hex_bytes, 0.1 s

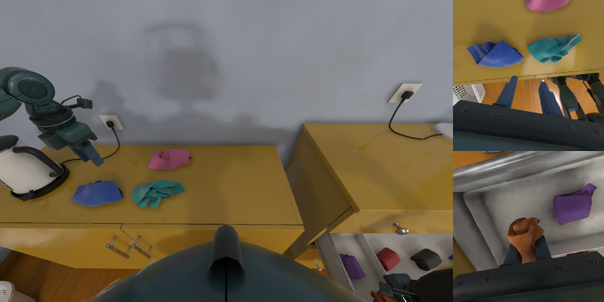R 529 704 27, 1 100 1, 0 -1 100, 20. L -393 318 306, 0 100 0, 94 0 -33, 40. Base. Head 0 43. Camera 798, 0 68 73, 100 0 0

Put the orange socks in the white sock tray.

8057EC88A800800800D69800800800800800800A21800800800800800
